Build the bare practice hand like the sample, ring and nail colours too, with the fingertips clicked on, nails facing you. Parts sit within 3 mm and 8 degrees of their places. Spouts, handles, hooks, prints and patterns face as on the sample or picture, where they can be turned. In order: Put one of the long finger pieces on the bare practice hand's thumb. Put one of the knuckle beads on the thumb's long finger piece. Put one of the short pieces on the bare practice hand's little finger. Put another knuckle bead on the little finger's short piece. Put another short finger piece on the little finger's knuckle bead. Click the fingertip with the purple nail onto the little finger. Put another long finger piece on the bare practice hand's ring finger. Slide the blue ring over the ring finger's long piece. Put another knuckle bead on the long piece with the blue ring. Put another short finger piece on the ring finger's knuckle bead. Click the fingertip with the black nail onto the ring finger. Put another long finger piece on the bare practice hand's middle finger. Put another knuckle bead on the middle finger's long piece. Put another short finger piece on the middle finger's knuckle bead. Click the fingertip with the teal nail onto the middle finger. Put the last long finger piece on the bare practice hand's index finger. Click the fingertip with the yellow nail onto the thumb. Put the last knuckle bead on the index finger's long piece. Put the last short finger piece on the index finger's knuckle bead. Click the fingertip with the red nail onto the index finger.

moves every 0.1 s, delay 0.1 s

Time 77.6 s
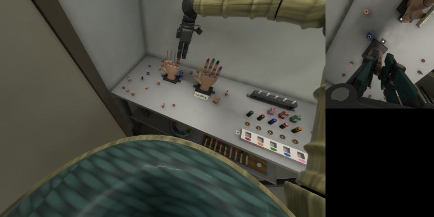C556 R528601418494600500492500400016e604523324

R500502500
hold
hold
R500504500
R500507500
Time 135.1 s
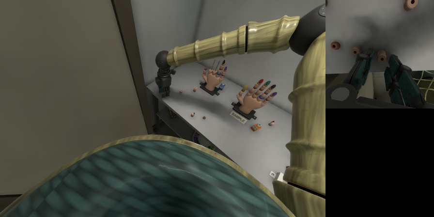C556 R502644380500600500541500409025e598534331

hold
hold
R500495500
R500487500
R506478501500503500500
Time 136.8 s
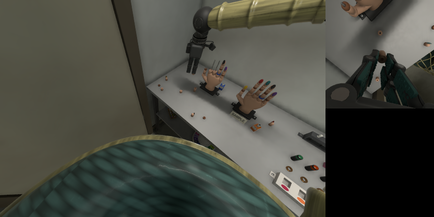C556 R542605391499600500470500405016e621512309

R536470510500520500500
R537471510500520500500
R539473510500519499500e509491485
R539478511500518499500
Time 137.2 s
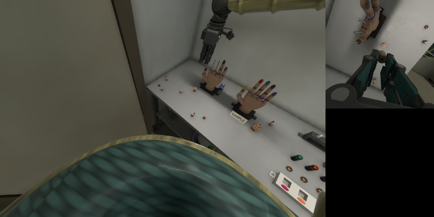C556 R559592396499600500443500418016e626507301

R540484512500517500500
R534492510500513500500
R523501507
R512505505500501499500
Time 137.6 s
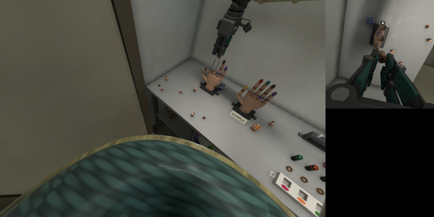C556 R574586400499600500427499432016e629505297

hold
R500501500
hold
hold
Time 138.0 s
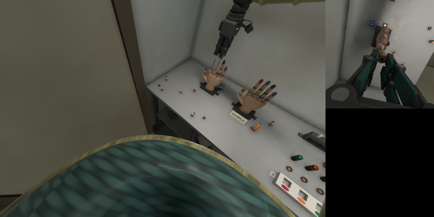C556 R576588401500600500427500432016e630506297

R500502500e502504501
R500504499
R500505499
R500505500
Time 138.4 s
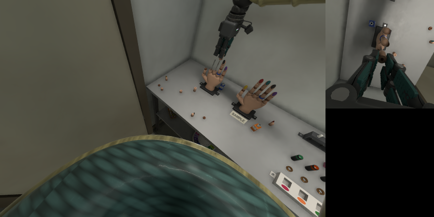C556 R576589401500600500427500432016e631507297

R499505500
R499506500
hold
R500501500
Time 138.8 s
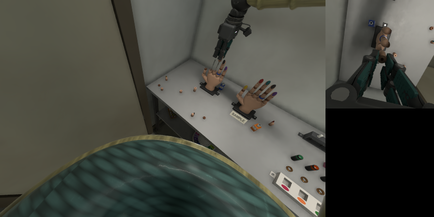C556 R576591401500600500427500432016e631507297

hold
hold
R500506500
R500513500
R500521500e503509505
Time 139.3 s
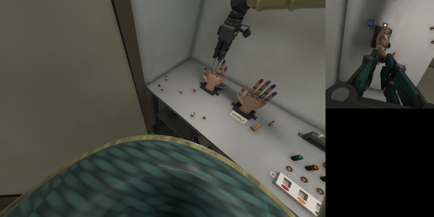C556 R576593401500600500427500432016e631508297

R500524500e504511505
R500525499e503511506
R500524499e502510505
R500518500
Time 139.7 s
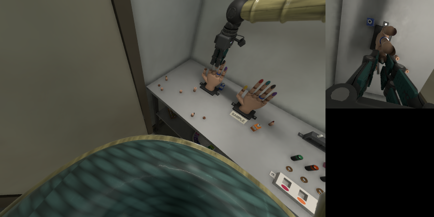C556 R576603401500600500427500432016e632512300

R500512500
R499505499
R499502499
R500500500
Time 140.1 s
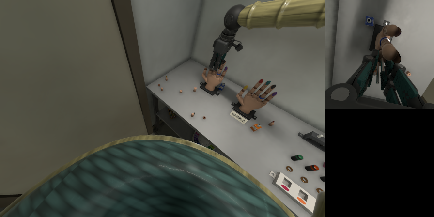C556 R576608401500600500427500432016e632514301

hold
R500499500500500500516
hold
hold
hold
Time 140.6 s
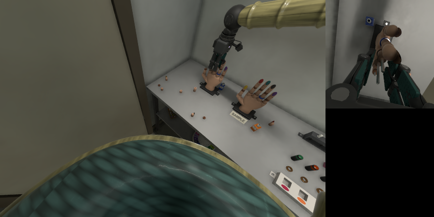C556 R577608401500600500427500432033e632514301

R499499500
R499491500
R500481500
R500471500e499490494
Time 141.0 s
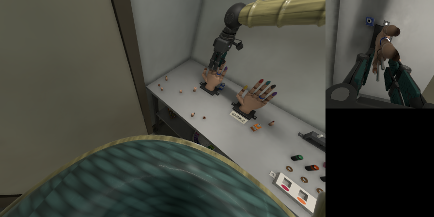C556 R576605401500600500427500432032e632513300

R499465499e499488493
R497463499e496486493
R491466499e493486495
R474482499500504500500e485488504
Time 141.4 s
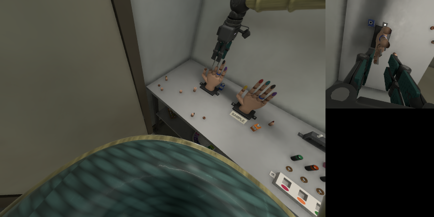C556 R575591401500600500427500432032e631508298

R457500500500509500503e476490514
R448515501499511499500e471495521
R448521502500511499500e470498523
R451526503500512500500e470501523
